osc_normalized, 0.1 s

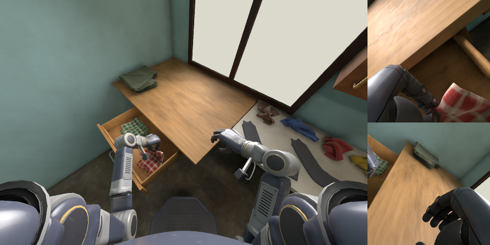R 361 -148 923, 28 19 -94, 77 54 34, 31, tips 15 24 124, 21 70 125, 4 70 125, -13 70 121, -28 72 109. L 441 167 722, -1 0 -100, -70 71 1, 0, tips 15 -33 124, 24 -48 125, 7 -47 125, -10 -43 56, -22 -42 51. Base. Head 0 52. Camera 107 0 1408, 62 0 -79, 0 -100 0

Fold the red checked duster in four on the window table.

[0.000, 0.000, 0.000, 0.000, 0.000, 0.000, 0.33, 0.000, 0.000, 0.000, 0.000, 0.000, 0.000, 0.000, 0.000, 0.000, 0.000, 0.000, 0.000, 0.000, 0.000, 0.000, -0.004, 0.006, 0.012, 0.000, 0.000, 0.000, 1.00, 0.000, 0.000, 0.000, 0.000, 0.000, 0.000, 0.000, 0.000, 0.000, 0.000, 0.000, 0.000, 0.000, 0.000, 0.000, 0.000, 0.000, 0.000, 0.000, 0.000]
